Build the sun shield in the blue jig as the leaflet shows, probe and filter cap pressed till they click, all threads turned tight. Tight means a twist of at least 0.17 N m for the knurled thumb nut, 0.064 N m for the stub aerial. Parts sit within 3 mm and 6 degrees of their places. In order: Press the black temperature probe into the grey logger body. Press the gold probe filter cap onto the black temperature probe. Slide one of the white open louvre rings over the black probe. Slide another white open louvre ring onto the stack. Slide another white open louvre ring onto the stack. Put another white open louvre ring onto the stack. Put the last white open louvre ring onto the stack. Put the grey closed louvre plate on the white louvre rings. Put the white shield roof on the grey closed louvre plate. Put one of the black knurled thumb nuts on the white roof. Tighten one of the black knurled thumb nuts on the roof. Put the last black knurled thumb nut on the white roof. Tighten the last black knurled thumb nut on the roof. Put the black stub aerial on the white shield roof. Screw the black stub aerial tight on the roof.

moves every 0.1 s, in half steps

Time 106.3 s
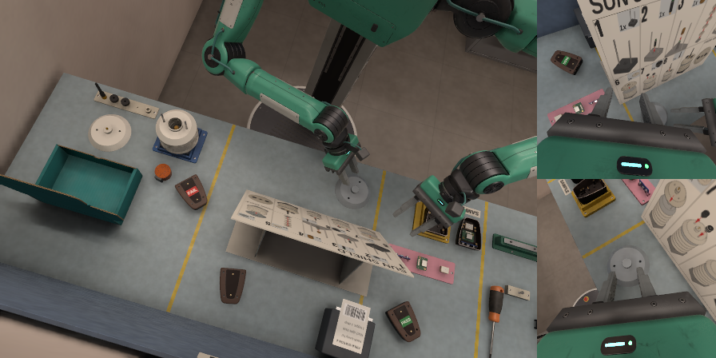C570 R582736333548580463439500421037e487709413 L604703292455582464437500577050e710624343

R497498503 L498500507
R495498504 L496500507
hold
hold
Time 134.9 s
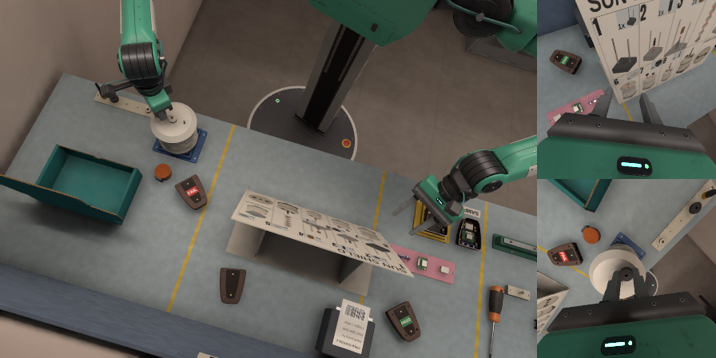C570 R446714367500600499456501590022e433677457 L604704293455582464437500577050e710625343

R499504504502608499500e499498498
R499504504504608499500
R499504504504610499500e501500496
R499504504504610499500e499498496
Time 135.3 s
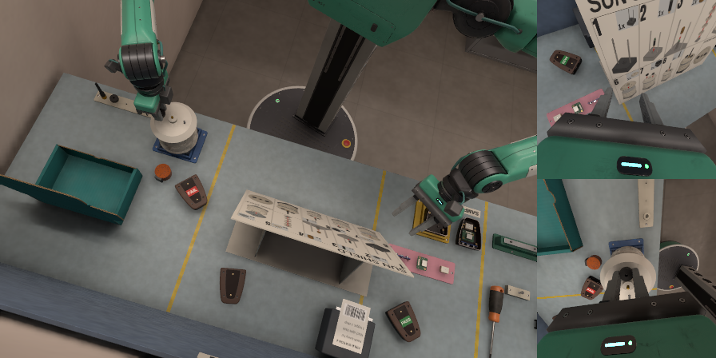C570 R446714367500600499531501595022e433678457 L604704293455582464437500577050e710625343

R499504504502602499500
R499504504502566499500
hold
hold
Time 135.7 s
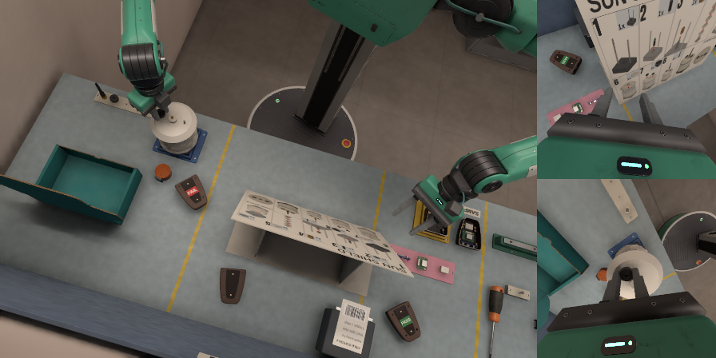C570 R446714367500600499564501577022e433678457 L604704293455582464437500577050e710625343

hold
R497504505500456500510
R497502505500410500509
R499498502500386500500
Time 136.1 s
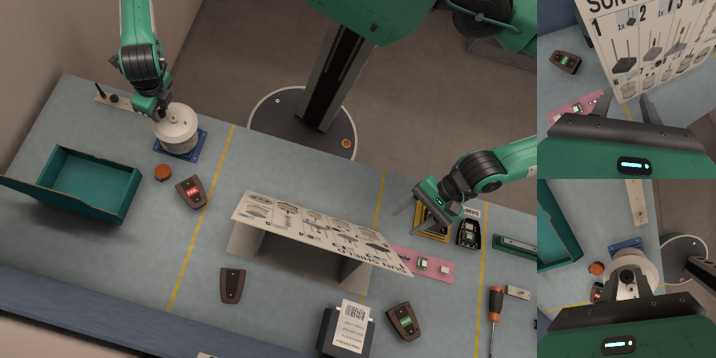C570 R445714367500600500529500596031e432676457 L603704293456582464437500577050e710625343

R501496502500384500500
R501498502498384501500
R501498504498386501500
R501498502498386499500
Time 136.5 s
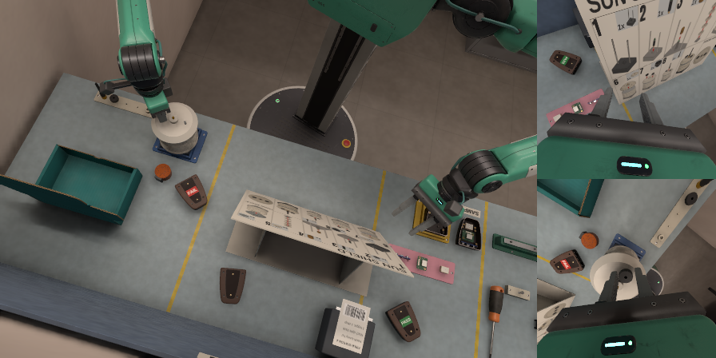C570 R445714367500600500449500586031e430672458 L604704293456582464437500577050e710625343

R501498502498384501500
R501498502498384501500
R501498504498386501500
R501498502498386501500
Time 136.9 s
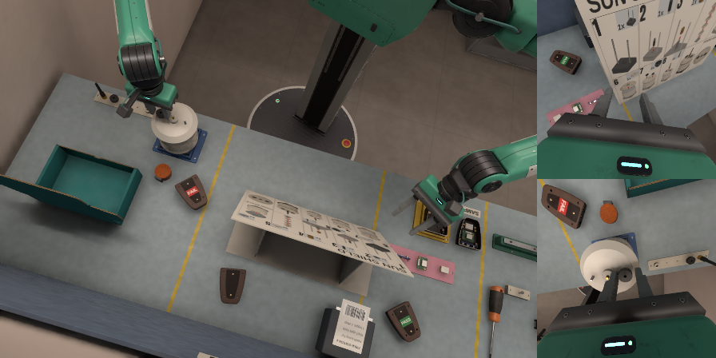C570 R445714367500600500402500521031e428667458 L604704293456582464437500577050e710625343

R501500502498384501500
R501498502498384499500
R501498504498384501500
R501498502498386501500
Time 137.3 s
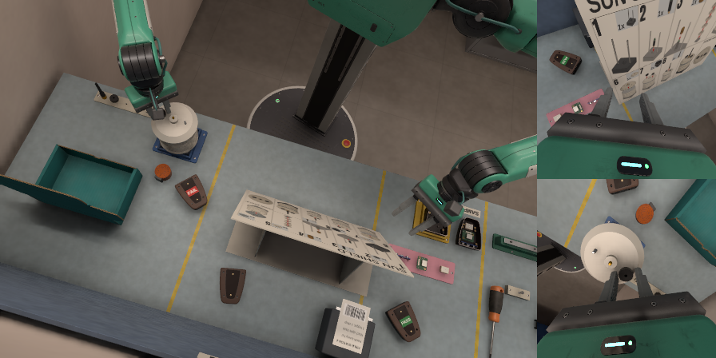C570 R445714367500600500419499441031e427664458 L604704293456582464437500577050e710625343

R501500502498386501500
R499500502500386500500
R501498502498384501500
R501498502498384501500
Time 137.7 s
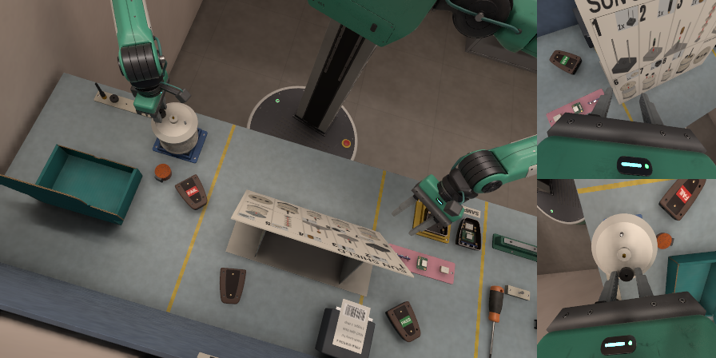C570 R445714367500600500488500401031e426661458 L604704293456582464437500577050e710625343

R501498502498384501500
R501498502500386500500
R501498502500386500500
R501498502498386501500
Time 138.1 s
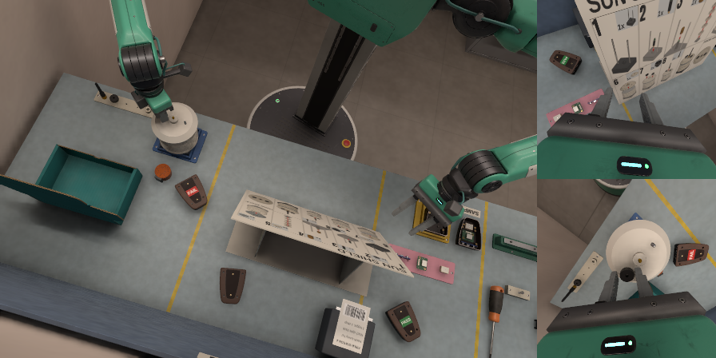C570 R445714367500600500565500424031e425659457 L604704293456582464437500577050e710625343

R501498502498400501469
R501500504500476500500
R499500504502560499500
R499500504502608499500
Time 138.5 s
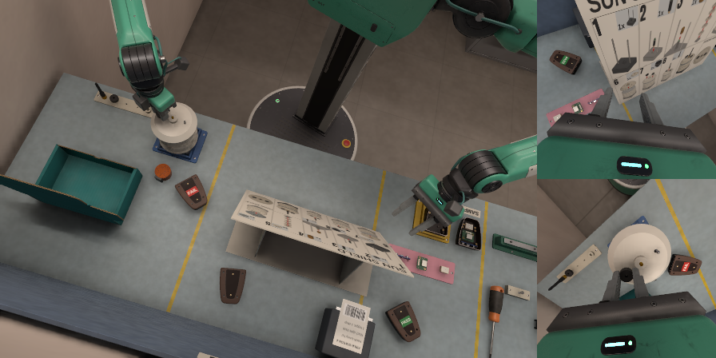C570 R446714367500600500565500424022e425658457 L604704293456582464437500577050e710625343

R499500504502618499500
R499500504500616500500
R499498502500616500500
R499498502502616499500
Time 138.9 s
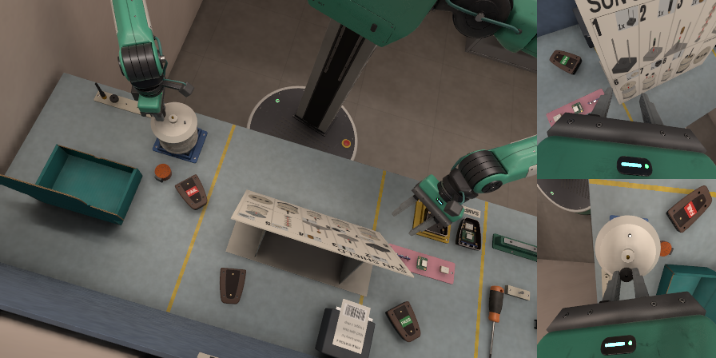C570 R446714367500600500487500401022e426661458 L604704293456582464437500577050e710625343

R499498502502616499500
R499498502502616499500
R499498504502616499500
R499498504502616499500
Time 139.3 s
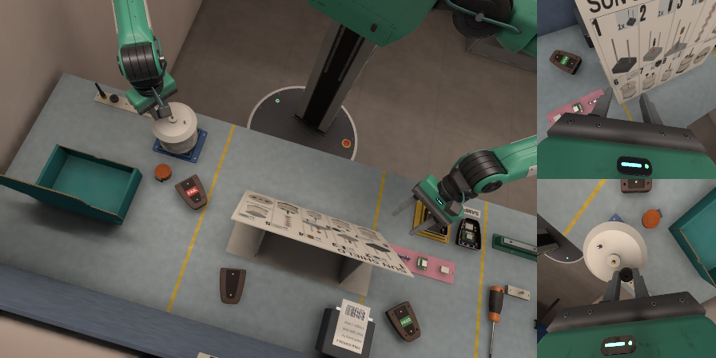C570 R445714367500600499418500443022e427664458 L604704293456582464437500577050e710625343

R499498504502616499500
R501498502502616499500
R501498502502616499500
R501498502502616499500
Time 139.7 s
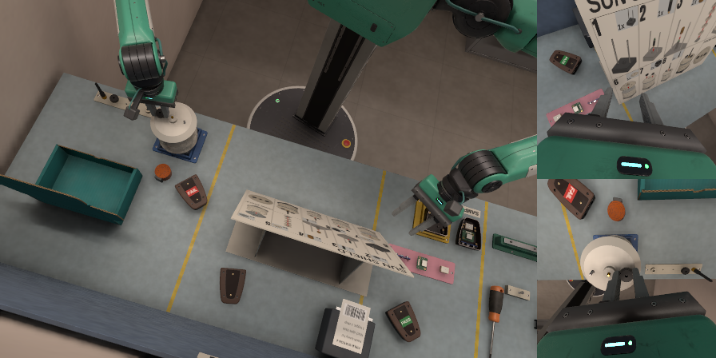C570 R445714367500600499401500513022e428667458 L604704293456582464437500577050e710625343

R499498502501616498500e505512496
R499498502501616498500
R501498502502616499500
R501498502502616499500
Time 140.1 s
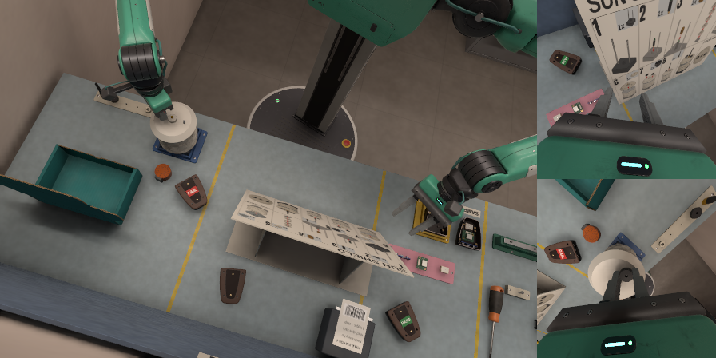C570 R445714367500600500443500582022e429671458 L604704293456582464437500577050e710625343

R501498502502616499500
R499498502501616498500
R501498502502616499500
R501498502502616499500
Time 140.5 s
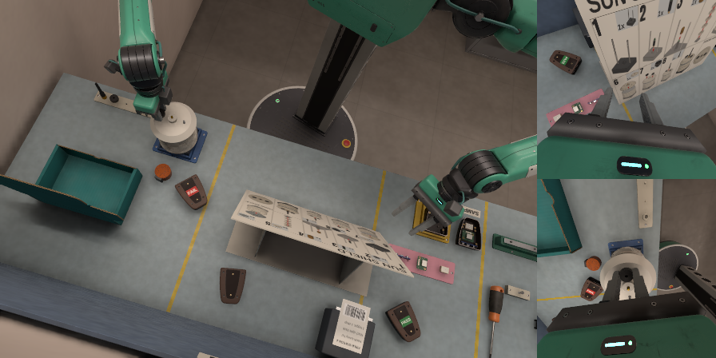C570 R446714367500600500532500595022e431675457 L604704293456582464437500577050e710625343

R499498502500608500500
R499498502500570500500
hold
hold
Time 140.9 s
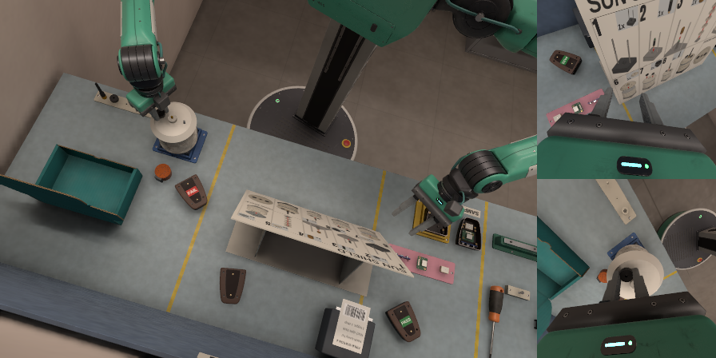C570 R446714367500600500567500574022e433678457 L604704293456582464437500577050e710625343

hold
R499498504498454501510
R499498504498408501509
R499498502498386501500
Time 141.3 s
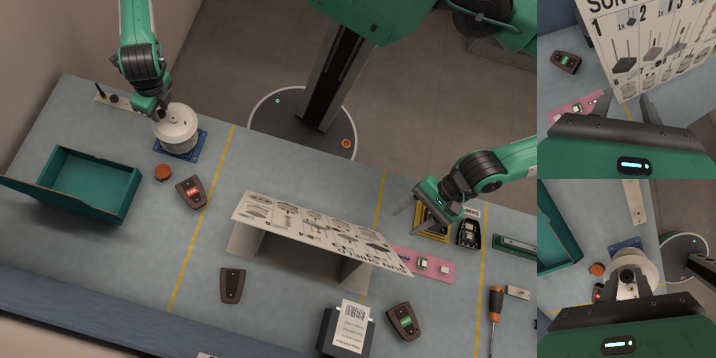C570 R445714367500600500532500595031e432676457 L604704293456582464437500577050e710625343

R501500502498384501500
R501498502498384501500
R503498503498384501500
R502498501498384499500
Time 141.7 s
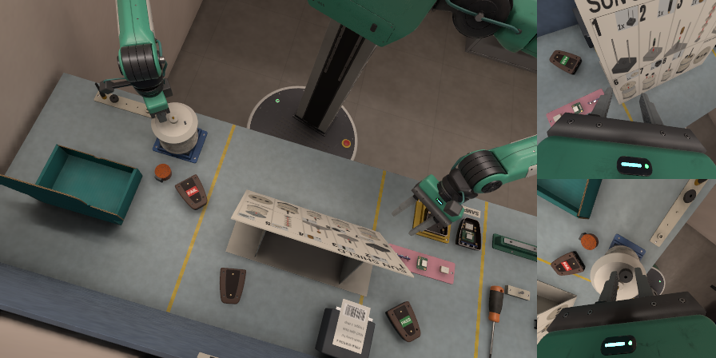C570 R446714367500600500451500587031e430671457 L604704293456582464437500577050e710625343

R501500502498384501500
R499498502498384501500
R501498502498384501500
R501498502498384499500
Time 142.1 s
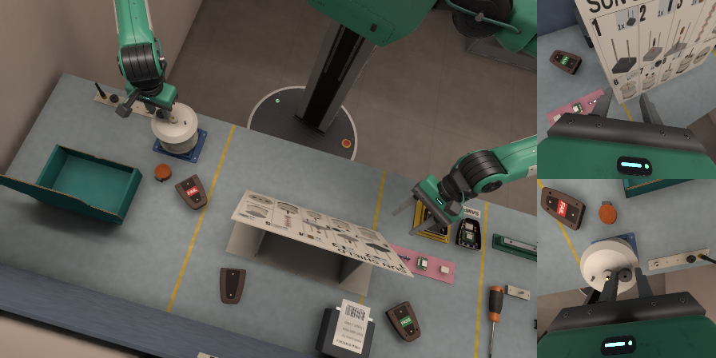C570 R445714367500600500403500522031e428667457 L604704293456582464437500577050e710625343

R501498504498384499500
R501498502498384501500
R501498502498384501500
R501498502498384501500
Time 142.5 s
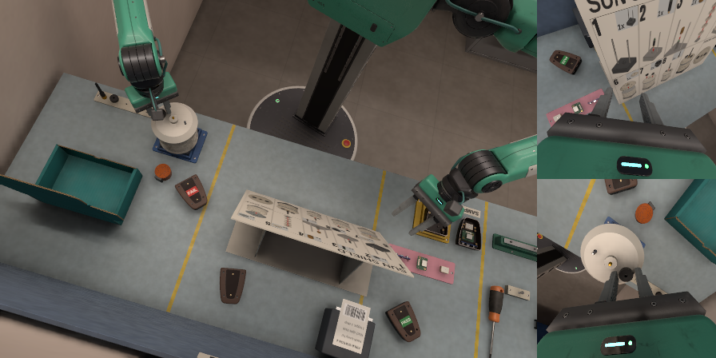C570 R445714367500600500418500443031e427664457 L604704293456582464437500577050e710625343

R499498502498384501500
R501500504498384501500
R501498502498384501500
R501498502498384501500
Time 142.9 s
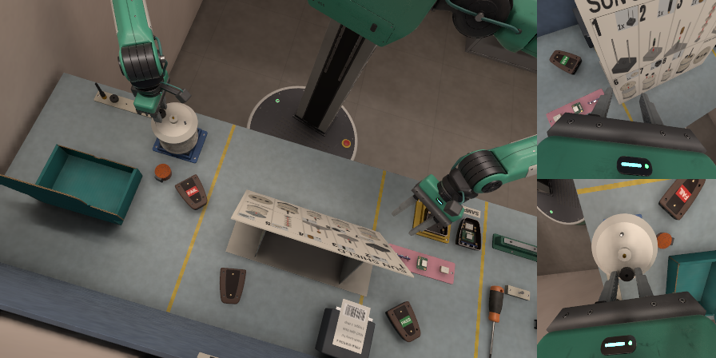C570 R445714367500600500487500401031e426661458 L604704293456582464437500577050e710625343

R501498502500384500500
R501498502500384500500
R501498502498384501500
R501498502498384499500
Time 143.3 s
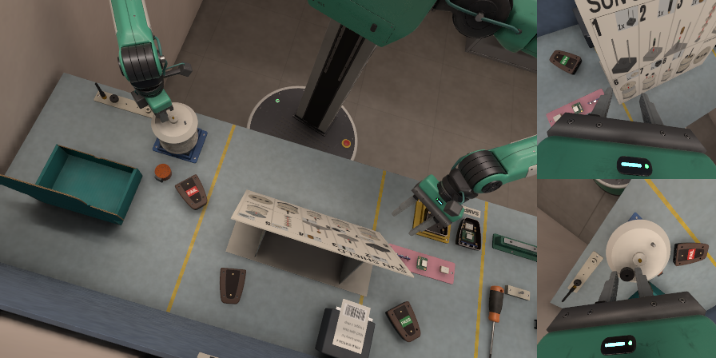C570 R445714367500600500565500424031e425658457 L604704293456582464437500577050e710625343

R501498504498398501469
R499500504500476500500
R499498502502562499500
R499498502502608499500
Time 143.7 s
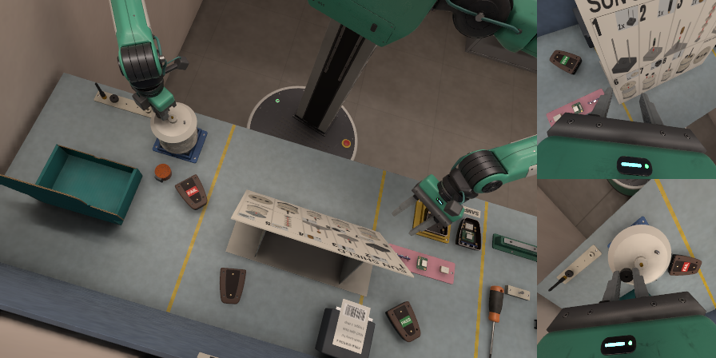C570 R446714367500600500565500424022e425658457 L604704293456582464437500577050e710625343

R499498502502616499500
R499498502502616499500
R499498502502616499500
R499498502502616501500
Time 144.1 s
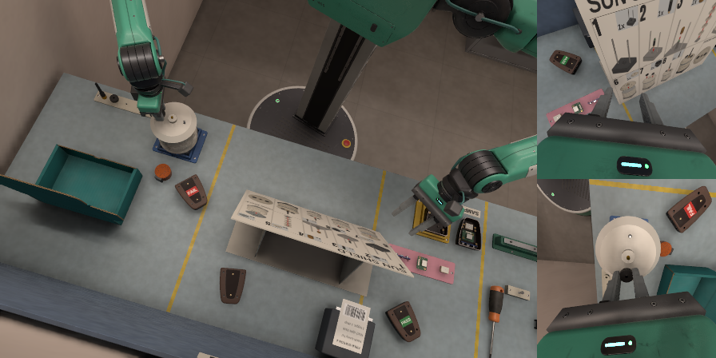C570 R445714367501600499487500401022e426661458 L604704293456582464437500577050e710625343

R499498502502616501500
R499498502502616501500
R499498504502616499500
R499498504502616499500
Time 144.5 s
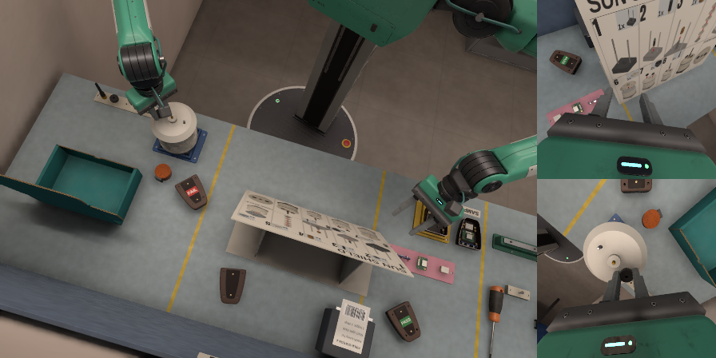C570 R445714367500600500424500435022e427664458 L604704293456582464437500577050e710625343

R501498504502616499500
R501498502502616499500
R501498502502616499500
R499498504502616499500
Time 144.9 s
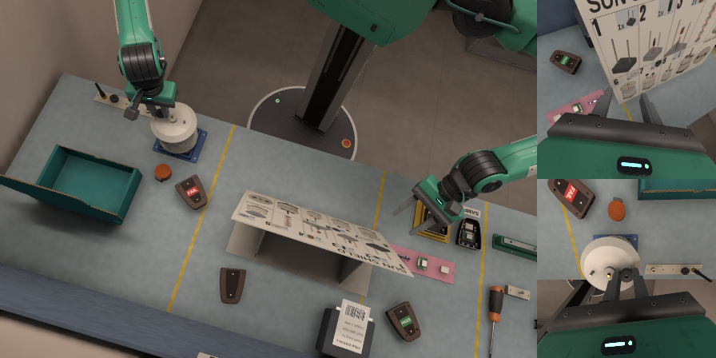C570 R445714367500600500403500523022e428667458 L604704293456582464437500577050e710624343

R501498504502616499500
R501498502502616499500
R501498502502616499500
R499498502499616498500e506514498
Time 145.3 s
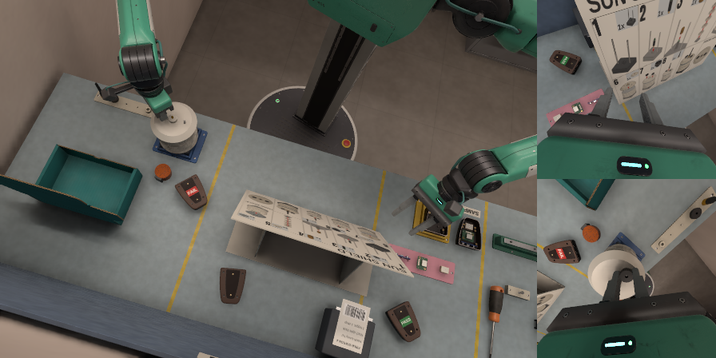C570 R445714367499600500442500582022e430671457 L604704293456582464437500577050e710624343

R499498502499616498500
R501498502499616498500
R501498502502616499500
R501498502502616499500
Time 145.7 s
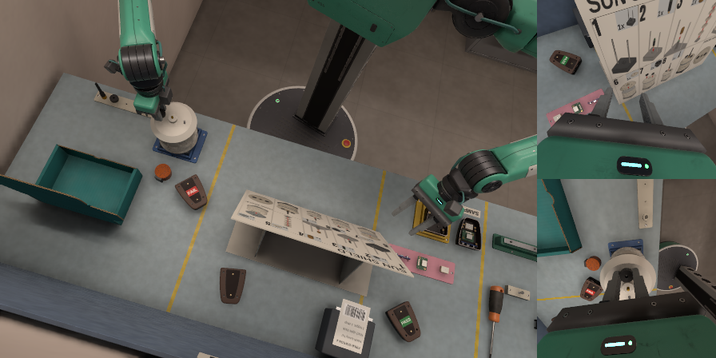C570 R445714367500600500531500595022e431675457 L604704293456582464437500577050e710625343

R501498502500610500500
R501498502500570500500
R499498502500526500500
R499498502
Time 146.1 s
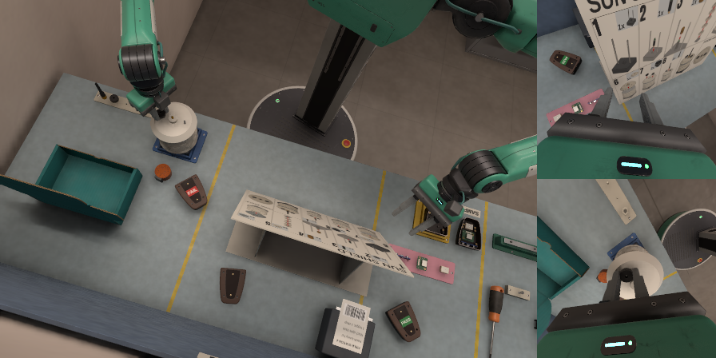C570 R446714367500600500567500574022e433678457 L604704293456582464437500577050e710625343

hold
R499498502500494500510
R499498502498454501509
R501498502498412501500
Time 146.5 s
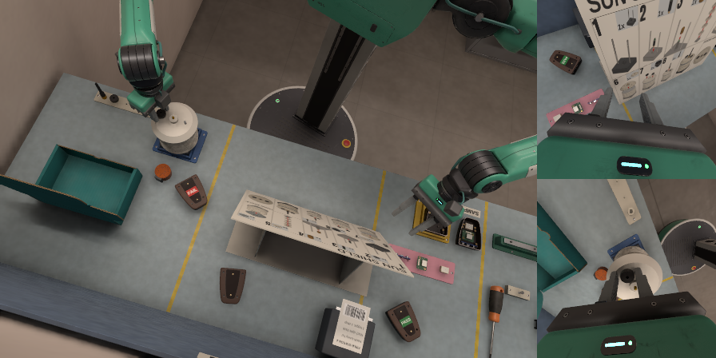C570 R445714367500600499550501587031e432677457 L604704293456582464437500577050e710625343

R501498504498388501500
R501498502498384501500
R501498502498384501500
R502500501500384500500
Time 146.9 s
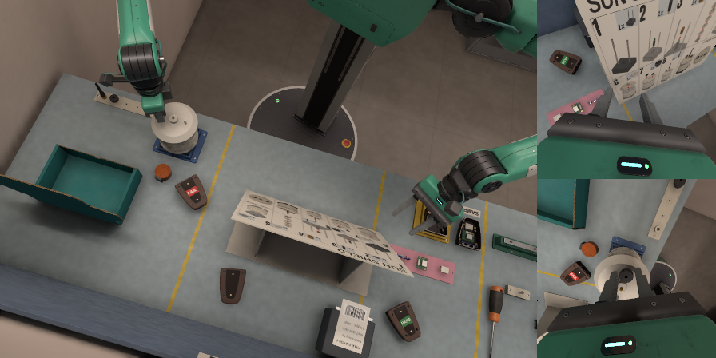C570 R445714367500600500470500595031e430672458 L604704293456582464437500577050e710625343

R501498502498384501500
R499498502498384501500
R501498504498384501500
R501498504498384501500
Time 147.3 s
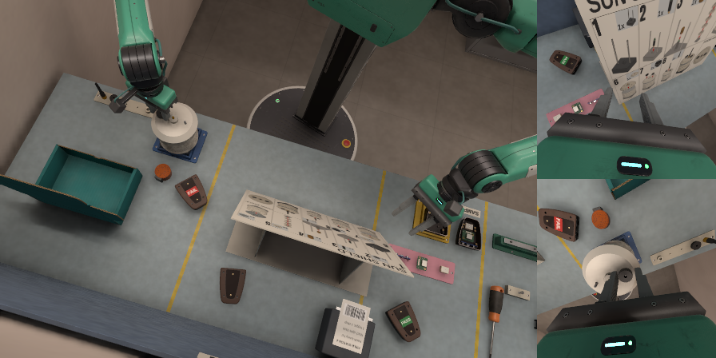C570 R445714367500600500409500542031e428668458 L604704293456582464437500577050e710625343

R501498502498384501500
R501500502498384501500
R501498502498384501500
R501498502498384501500
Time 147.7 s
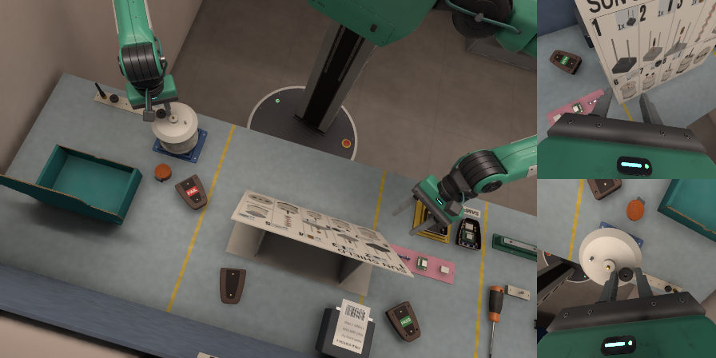C570 R445714367500600500404500471031e427665458 L604704293456582464437500577050e710625343

R501498502498384501500
R501498504500384500500
R501498504500384500500
R501498502498386499500
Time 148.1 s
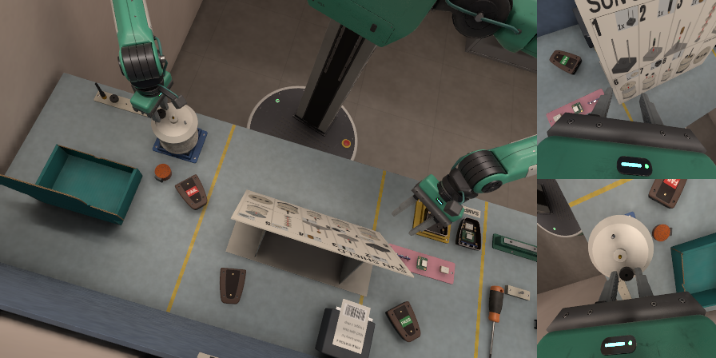C570 R445714367500600500458500409031e426662457 L604704293456582464437500577050e710625343

R501500502498386499500
R499498502498384501500
R499498502498384501500
R501498502498384501500
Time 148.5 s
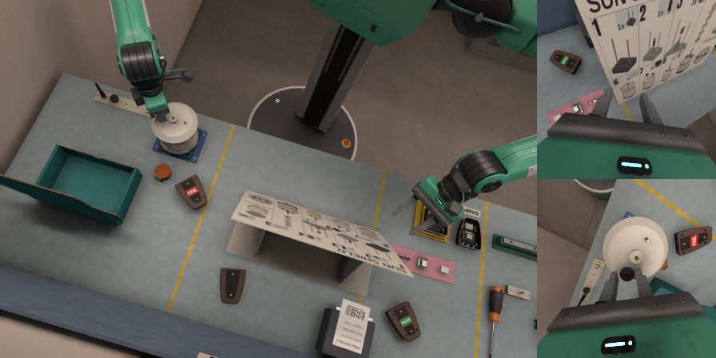C570 R445714367500600499547499412031e425659458 L604704293456582464437500577050e710625343

R501498502498384501500
R501498502498398501469
R501498502500476500500
R499500502502562499500
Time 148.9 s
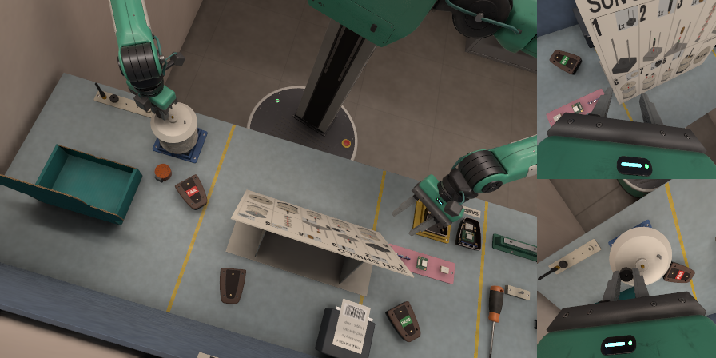C570 R446714367500600500578500438023e425657457 L604704293456582464437500577050e710625343

R499500502502608499500
R499500504502616499500
R499500504502616499500
R499498502502616499500
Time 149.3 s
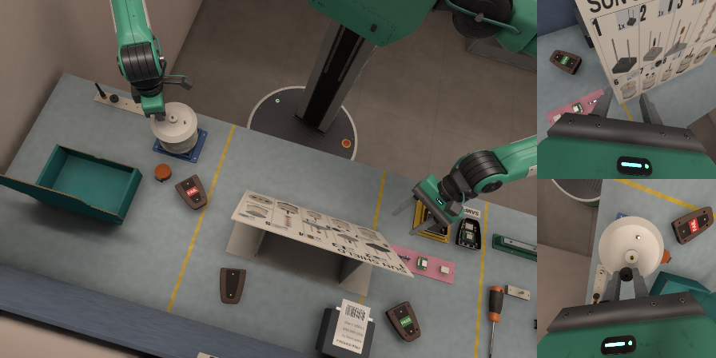C570 R445714367500600500518500402022e425660458 L604704293456582464437500577050e710625343

R499498502502616499500
R499498502502614501500
R501498502502616501500
R501498502502616499500
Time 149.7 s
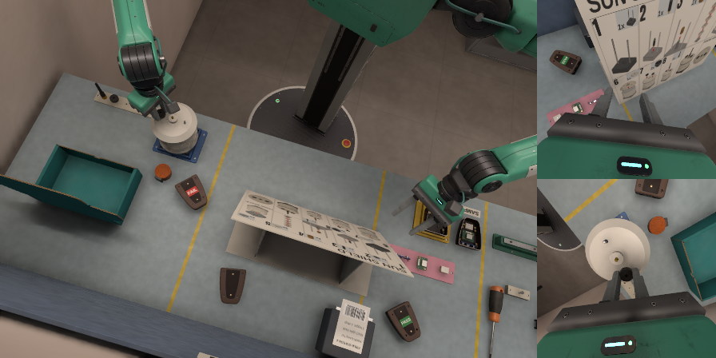C570 R445714367500600500431500427022e426663458 L604704293456582464437500577050e710625343

R499498502502616499500
R499498504502616499500
R499500504502616499500e505510496
R501498502502616499500
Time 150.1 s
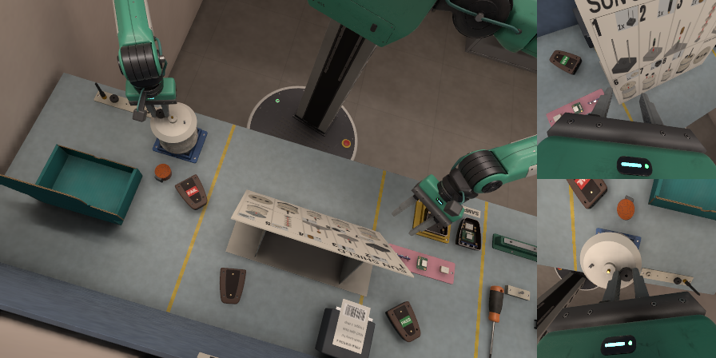C570 R445714367500600499400500492022e427666458 L604704293456582464437500577050e710625343

R501498502502616499500
R501498502502616499500
R499498502502616499500
R499498502502616499500
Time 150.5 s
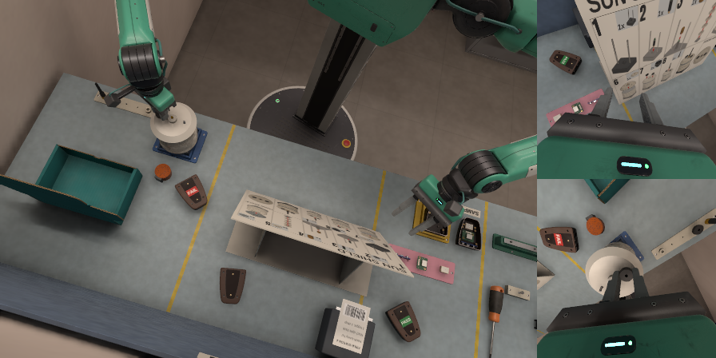C570 R445714367500600500427500568022e429669458 L604704293456582464437500577050e710625343

R499498502502616499500
R499498502502616499500
R499498502502616499500
R501498502502616499500
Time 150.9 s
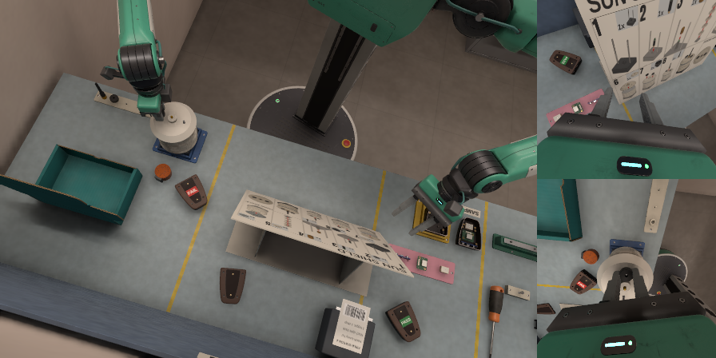C570 R445714367500600500511500599022e431673458 L604704293456582464437500577050e710625343

R501498502502616499500
R499498504500608500500
R499498502500570500500
hold
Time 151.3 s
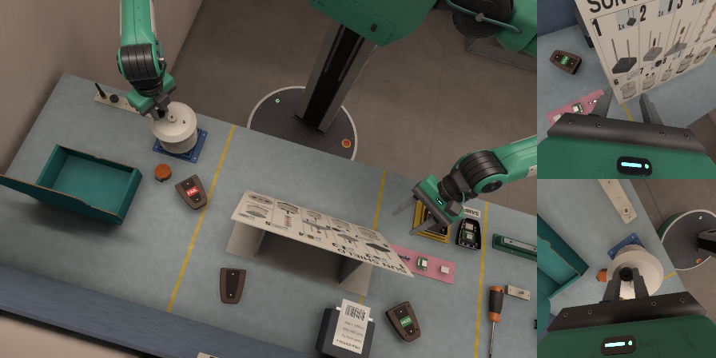C570 R445714367500600500567500574022e433678457 L604704293456582464437500577050e710624343

hold
R499498504500500500500
R499498504500494500510
R499498504498454501509
R501498502498412501500
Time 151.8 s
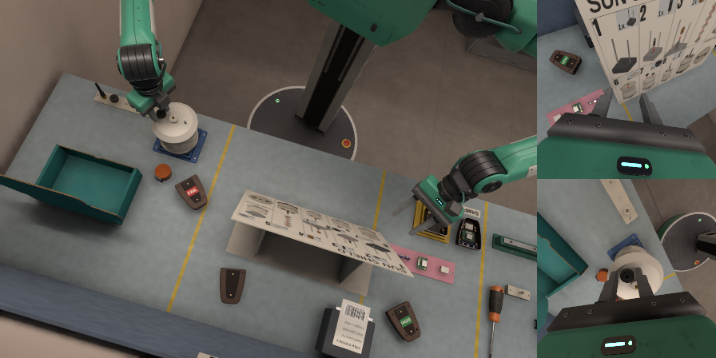C570 R445714367500600500558500582032e432677457 L604704293456582464437500577050e710624343

R501498502498390501500
R501500502498386501500
R501498502498384501500
R501498502498384501500
